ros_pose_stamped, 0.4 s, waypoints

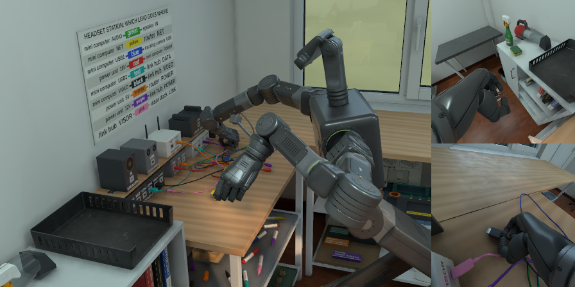R 421 -644 2, 10 -35 -93, -96 -28 0, 0, tips 18 40 104, 19 55 105, 6 44 73, -10 40 64, -21 39 58. L 400 334 268, 35 -22 -91, -53 -85 0, 7, tips 17 -31 107, 18 -62 108, 6 -43 74, -10 -40 66, -22 -39 60. Base. Camera 331 1512 907, 6 -92 -38, -100 -5 -6
right_pose: {position: {x: 0.4210, y: -0.6437, z: 0.0017}, orientation: {x: 0.786, y: -0.591, z: 0.147, w: 0.109}}
right_gripper: {position: 0.0000}
right_thumb: {thumb_x: 0.0183, thumb_y: 0.0395, thumb_z: 0.1043}
right_index: {index_x: 0.0190, index_y: 0.0547, index_z: 0.1053}
right_middle: {middle_x: 0.0065, middle_y: 0.0443, middle_z: 0.0726}
right_ring: {ring_x: -0.0099, ring_y: 0.0401, ring_z: 0.0639}
right_little: {little_x: -0.0212, little_y: 0.0392, little_z: 0.0579}
left_pose: {position: {x: 0.4004, y: 0.3341, z: 0.2682}, orientation: {x: 0.941, y: -0.267, z: 0.202, w: 0.058}}
left_gripper: {position: 0.0065}
left_thumb: {thumb_x: 0.0173, thumb_y: -0.0314, thumb_z: 0.1067}
left_index: {index_x: 0.0178, index_y: -0.0625, index_z: 0.1076}
left_middle: {middle_x: 0.0060, middle_y: -0.0434, middle_z: 0.0737}
left_ring: {ring_x: -0.0098, ring_y: -0.0402, ring_z: 0.0661}
left_little: {little_x: -0.0217, little_y: -0.0387, little_z: 0.0596}
base: {forward: 0.0000, left: 0.0000, turn_left: 0.000}

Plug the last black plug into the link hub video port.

right_pose: {position: {x: 0.4211, y: -0.6437, z: 0.0017}, orientation: {x: 0.786, y: -0.591, z: 0.147, w: 0.109}}
right_thumb: {thumb_x: 0.0194, thumb_y: 0.0525, thumb_z: 0.0973}
right_index: {index_x: 0.0213, index_y: 0.0436, index_z: 0.0992}
right_middle: {middle_x: 0.0065, middle_y: 0.0446, middle_z: 0.0684}
right_ring: {ring_x: -0.0099, ring_y: 0.0400, ring_z: 0.0593}
right_little: {little_x: -0.0201, little_y: 0.0402, little_z: 0.0545}
left_pose: {position: {x: 0.4002, y: 0.3341, z: 0.2683}, orientation: {x: 0.941, y: -0.267, z: 0.202, w: 0.059}}
left_thumb: {thumb_x: 0.0171, thumb_y: -0.0315, thumb_z: 0.1066}
left_index: {index_x: 0.0174, index_y: -0.0627, index_z: 0.1075}
left_middle: {middle_x: 0.0058, middle_y: -0.0437, middle_z: 0.0741}
left_ring: {ring_x: -0.0100, ring_y: -0.0402, ring_z: 0.0665}
left_little: {little_x: -0.0215, little_y: -0.0386, little_z: 0.0596}
base: {forward: 0.0001, left: 0.0000, turn_left: 0.000}
